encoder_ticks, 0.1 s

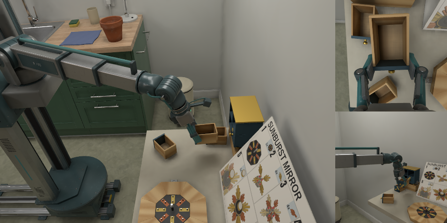R joints 26 88 149 149 11 -69 -32, 813 -332 936, 37 2 -93, 6 -100 0, 57. Torso joints 683. Camera 788 -1045 1619, -8 78 -62, 100 3 -9
2349,3051,149,149,2178,1258,1681,57,683

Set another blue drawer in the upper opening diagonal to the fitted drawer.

2305,3081,153,153,2150,1242,1768,46,683
